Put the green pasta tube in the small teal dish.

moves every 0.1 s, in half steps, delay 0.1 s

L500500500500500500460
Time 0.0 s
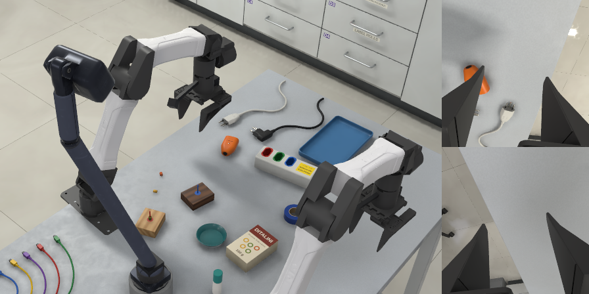C541 R597797516498600499430499572075 L493799620500600498429501571075

L499498487501506497460
L495496464504516495460
L485496428505528492500
L475492392504542491500
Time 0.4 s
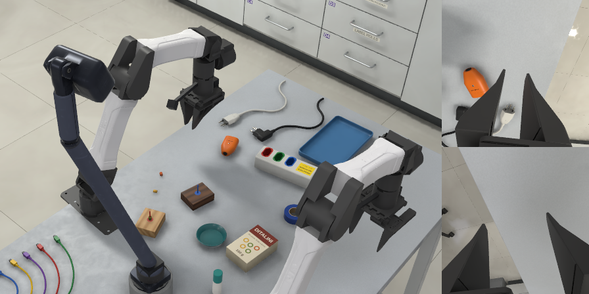C541 R597797516498600499430499572075 L492800616499600497432502573026

L469488370506550490500
L464490361503554489500
L456498356500554493500
L453502355499552494500
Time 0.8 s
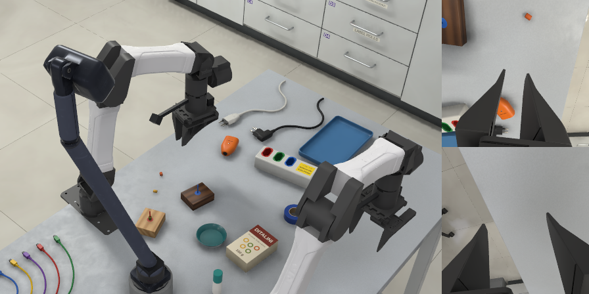C541 R597797516498600499430499572075 L486799595501600498453502588026

L448502354496550498500
L440500356496550500500
L437500356497548502500
L433500353498546504500
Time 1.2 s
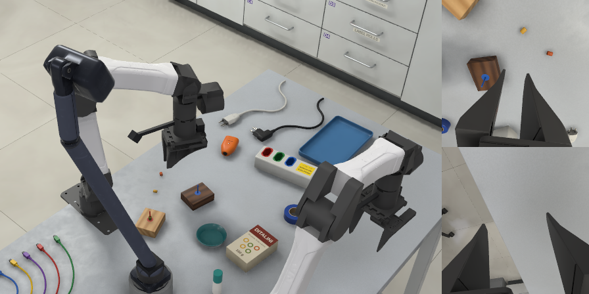C541 R597797516498600499430499572075 L478799574502600498480503598026

L442506355498544501500
L455512366498538497500
L467522389498528497500
L476530417498518497500
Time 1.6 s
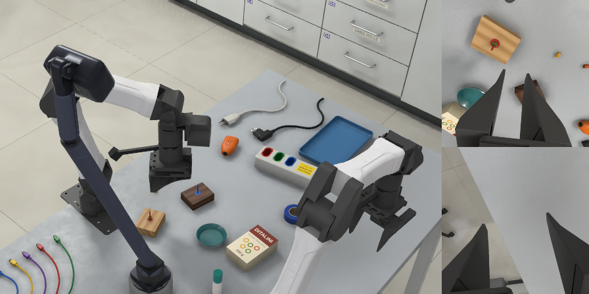C541 R597797516498600499430499572075 L471800553501600498509502600026

L486530445499510498500
L493522469
hold
hold
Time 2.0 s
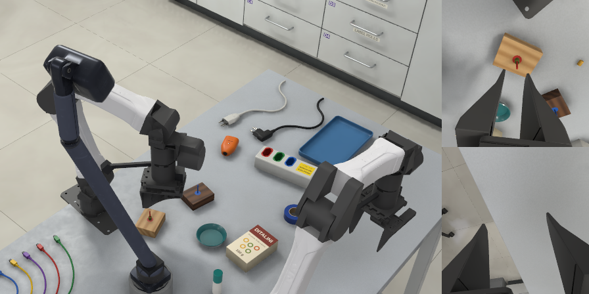C541 R597797516498600499430499572075 L469803546501600496513503599026

L502508496
L507518503499500498500
L513532506500502500500
L517548509500502500500
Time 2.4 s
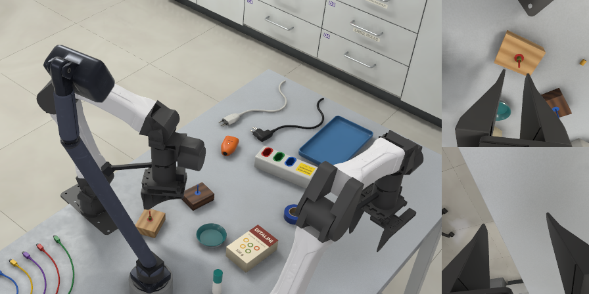C541 R597797516498600499430499572075 L469804546502600496512504599026

L520562507499504498500
L516568504
L513566502
L505554501499502498500
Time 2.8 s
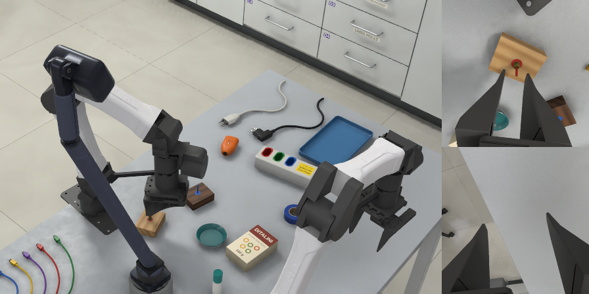C541 R597797516498600499430499572075 L470811547501600497513503599026

L501542502500500500500
L501530502
hold
hold
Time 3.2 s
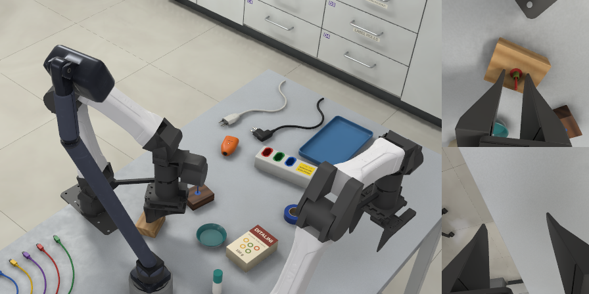C541 R597797516498600499430499572075 L470817547501600496513503599026

hold
L498504501
L498500501
L497500502501500502482
hold
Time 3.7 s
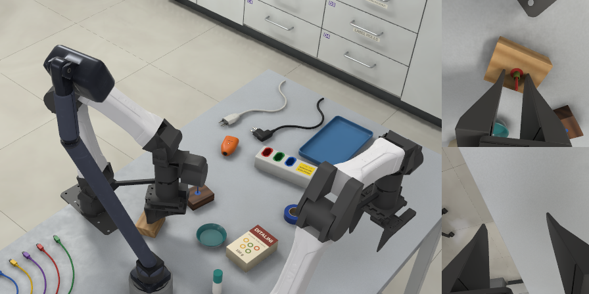C541 R597797516498600499430499572075 L471817547502600496513503599025

hold
L498500501
L498498501
L498488501
L497476502
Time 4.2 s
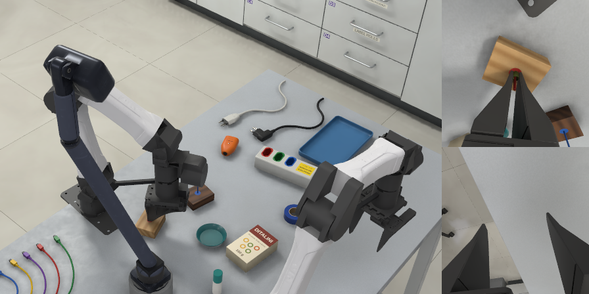C541 R597797516498600499430499572075 L471817547502600496514503599008

L497462502
L497450502
L497440502
L495438503500500500500
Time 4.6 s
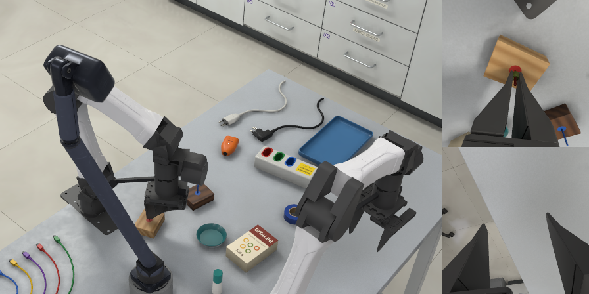C541 R597797516498600499430499572075 L470813547501600497514503599008

L497442502500500500500
L500448500500500500500
L500462500499500498500
hold
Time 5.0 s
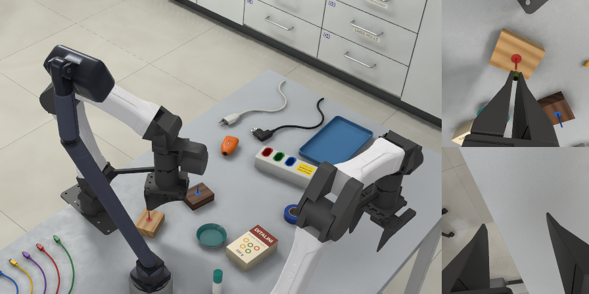C541 R597797516498600499430499572075 L471806547501600496514503599008

hold
hold
L535494493500498496500
L571498483500498493500
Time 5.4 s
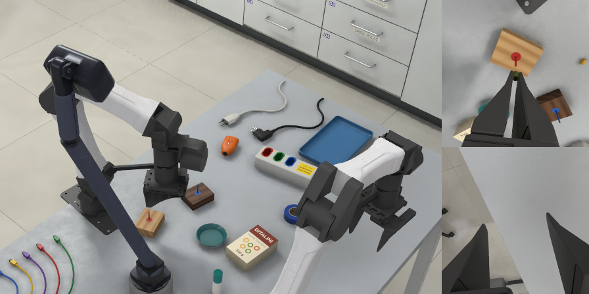C541 R597797516498600499430499572075 L470805547501600496513503599008

L615498473
L642502469503496493500
L651502468504496495500
L648504470503496498500
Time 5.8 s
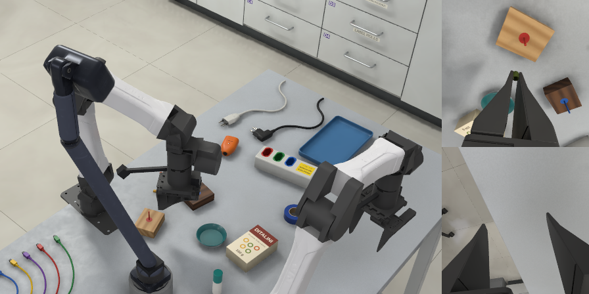C541 R597797516498600499430499572075 L483805544500600497514503599008

L641518471504496495500
L631534473503494493500
L590554483503496498500
L551564493504496502500
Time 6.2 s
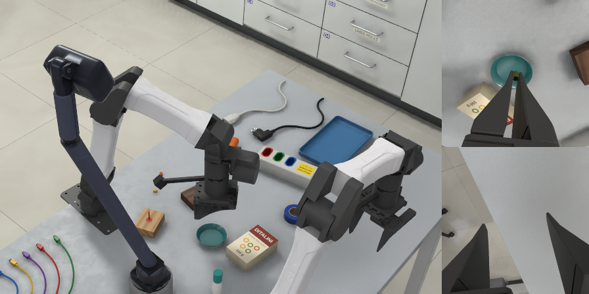C541 R597797516498600499430499572075 L504807538503600497513502599008

L522554501
hold
hold
L502514508
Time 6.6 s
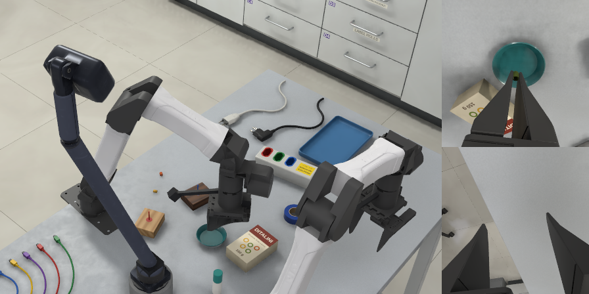C541 R597797516498600499430499572075 L508813537502600498512502599008

L501516509
L504524511504498502500
L507536512503500501500
L508552514
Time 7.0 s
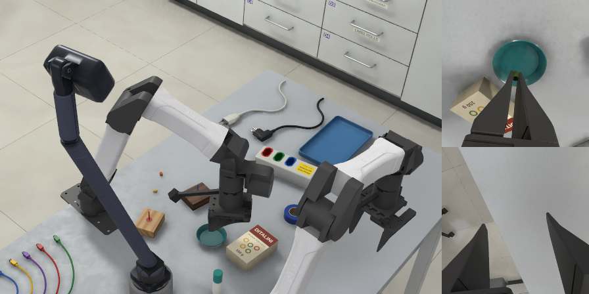C541 R597797516498600499430499572075 L509814537503600497512502599008

L508564514
L503562512
L500552512504502502500
L499536510
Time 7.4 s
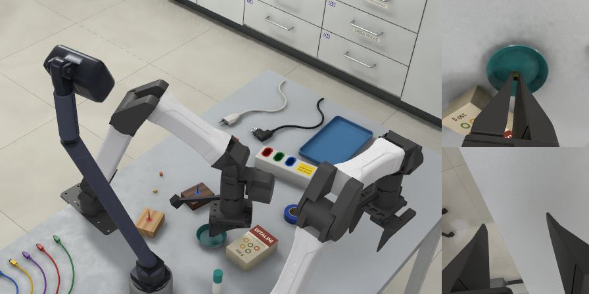C541 R597797516498600499430499572075 L509821538502600498512502599008

hold
hold
hold
L499508505501500502500
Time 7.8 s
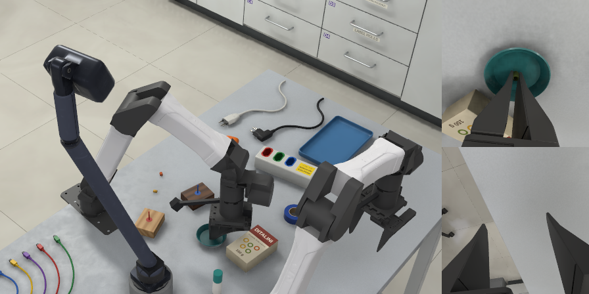C541 R597797516498600499430499572075 L510822538503600498513502599008

L498502501501500502516
L497500499
hold
hold
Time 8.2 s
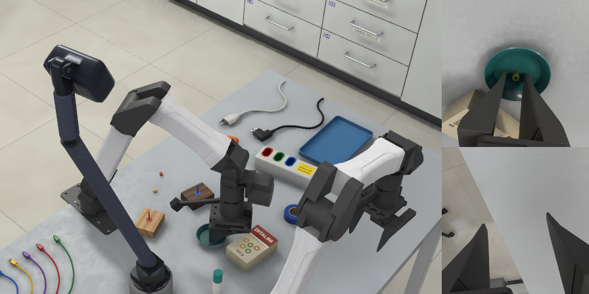C541 R597797516498600499430499572075 L510822537503600497513502599024

L498496501
L497474502
L493444504
L487414505501500502500
L484390508
L476382510
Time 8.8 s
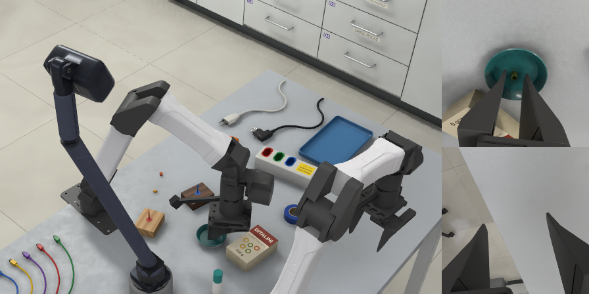C541 R597797516498600499430499572075 L509819538500600498513502599024

L469388511
L471408510499500498500
L476432510499500498500
L484454508
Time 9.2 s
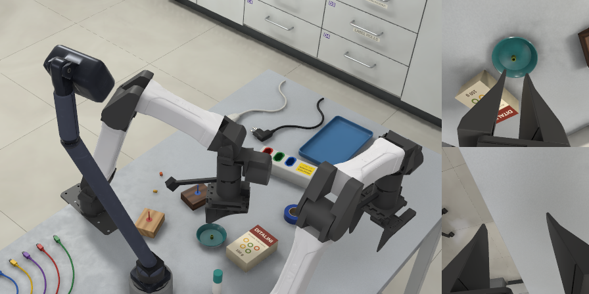C541 R597797516498600499430499572075 L506803539503600497513502599024

hold
hold
L501480502500500496500
hold
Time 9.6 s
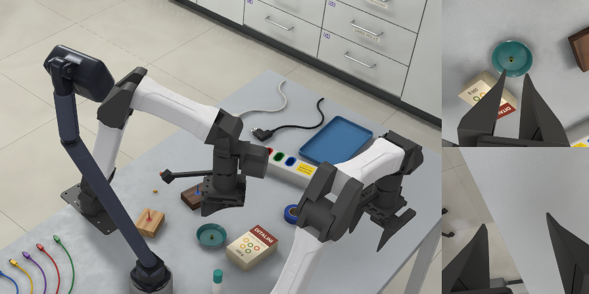C541 R597797516498600499430499572075 L504801539501600498512502599024

hold
hold
hold
hold
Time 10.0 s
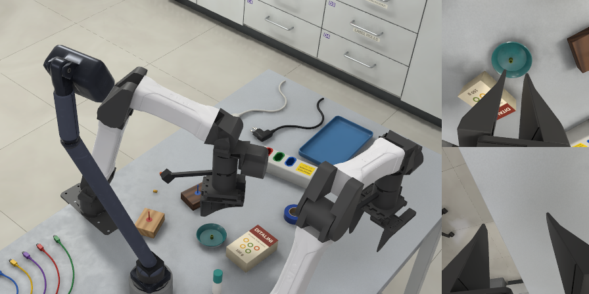C541 R597797516498600499430499572075 L504801539501600498513502599024

hold
hold
hold
hold
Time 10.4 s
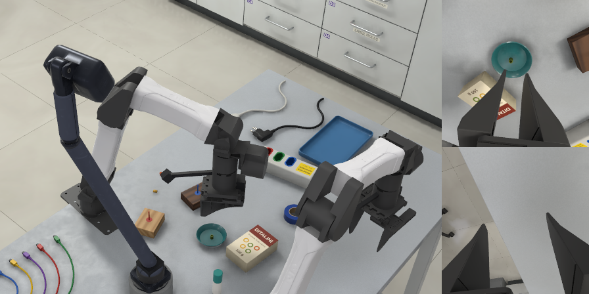C541 R597797516498600499430499572075 L504801539501600498513502599024

done
